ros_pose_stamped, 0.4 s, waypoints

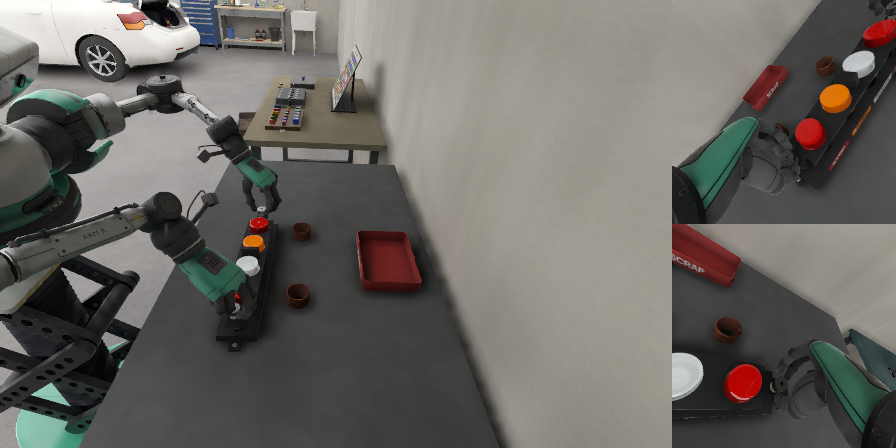R 530 -172 85, 1 0 -100, 92 -39 1, 26, tips 10 26 123, 24 67 125, 6 66 124, -10 40 58, -22 40 53. L 529 172 84, 0 0 -100, -92 40 0, 23, tips 21 -28 123, 24 -66 124, 5 -66 125, -9 -41 57, -21 -41 51. Base. Camera 690 -605 596, 5 81 -58, 100 -2 5
right_pose: {position: {x: 0.5304, y: -0.1725, z: 0.0845}, orientation: {x: 0.834, y: 0.552, z: 0.004, w: 0.003}}
right_gripper: {position: 0.0257}
right_thumb: {thumb_x: 0.0097, thumb_y: 0.0260, thumb_z: 0.1234}
right_index: {index_x: 0.0245, index_y: 0.0672, index_z: 0.1252}
right_middle: {middle_x: 0.0063, middle_y: 0.0662, middle_z: 0.1237}
right_ring: {ring_x: -0.0098, ring_y: 0.0402, ring_z: 0.0584}
right_little: {little_x: -0.0219, little_y: 0.0397, little_z: 0.0535}
left_pose: {position: {x: 0.5293, y: 0.1717, z: 0.0839}, orientation: {x: -0.547, y: 0.837, z: 0.002, w: 0.001}}
left_gripper: {position: 0.0233}
left_thumb: {thumb_x: 0.0215, thumb_y: -0.0280, thumb_z: 0.1233}
left_index: {index_x: 0.0238, index_y: -0.0662, index_z: 0.1244}
left_middle: {middle_x: 0.0048, middle_y: -0.0665, middle_z: 0.1250}
left_ring: {ring_x: -0.0091, ring_y: -0.0409, ring_z: 0.0575}
left_little: {little_x: -0.0214, little_y: -0.0413, little_z: 0.0512}
base: {forward: 0.0000, left: 0.0000, turn_left: 0.000}

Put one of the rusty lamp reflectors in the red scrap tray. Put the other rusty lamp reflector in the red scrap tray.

right_pose: {position: {x: 0.5327, y: -0.1705, z: 0.0982}, orientation: {x: 0.832, y: 0.554, z: 0.004, w: 0.002}}
right_gripper: {position: 0.0332}
right_thumb: {thumb_x: 0.0146, thumb_y: 0.0206, thumb_z: 0.1243}
right_index: {index_x: 0.0234, index_y: 0.0728, index_z: 0.1252}
right_middle: {middle_x: 0.0061, middle_y: 0.0724, middle_z: 0.1250}
right_ring: {ring_x: -0.0098, ring_y: 0.0397, ring_z: 0.0626}
right_little: {little_x: -0.0214, little_y: 0.0396, little_z: 0.0569}
left_pose: {position: {x: 0.5312, y: 0.1711, z: 0.0955}, orientation: {x: -0.546, y: 0.837, z: 0.002, w: 0.001}}
left_gripper: {position: 0.0320}
left_thumb: {thumb_x: 0.0154, thumb_y: -0.0212, thumb_z: 0.1243}
left_index: {index_x: 0.0238, index_y: -0.0723, index_z: 0.1254}
left_middle: {middle_x: 0.0062, middle_y: -0.0724, middle_z: 0.1250}
left_ring: {ring_x: -0.0101, ring_y: -0.0413, ring_z: 0.0628}
left_little: {little_x: -0.0216, little_y: -0.0394, little_z: 0.0578}
base: {forward: 0.0000, left: -0.0001, turn_left: 0.000}
